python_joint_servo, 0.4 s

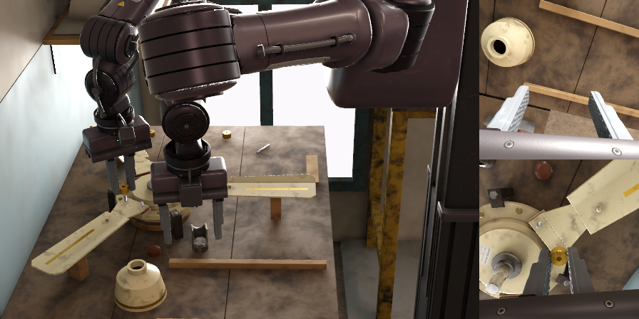R joints 92 11 -117 81 -64 6 -140, 499 -38 98, 0 0 -100, 87 50 0, 19. L joints 105 44 -125 128 -64 -6 -91, 346 170 142, 0 -1 -100, -98 -18 0, 67. Torso joints 804. Base. Camera 196 1172 861, 6 -86 -50, -100 -5 -3
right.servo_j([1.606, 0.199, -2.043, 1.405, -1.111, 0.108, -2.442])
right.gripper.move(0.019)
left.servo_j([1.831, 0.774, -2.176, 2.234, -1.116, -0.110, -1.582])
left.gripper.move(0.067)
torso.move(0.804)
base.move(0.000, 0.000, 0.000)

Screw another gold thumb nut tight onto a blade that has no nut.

right.servo_j([1.600, 0.201, -2.046, 1.405, -1.107, 0.103, -2.441])
right.gripper.move(0.011)
left.servo_j([1.831, 0.775, -2.177, 2.234, -1.116, -0.110, -1.583])
